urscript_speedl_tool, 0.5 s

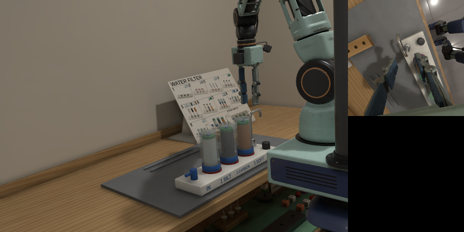R 240 272 1331, 0 100 1, 56 1 -83, 44. Base. Camera 1353, -2 22 97, 99 11 0

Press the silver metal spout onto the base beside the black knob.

speedl(in_tool([0.086, -0.013, -0.094, 0.00, 0.00, 0.00]), a=5)
rq_move(174)
set_base([0.000, 0.000, 0.000])
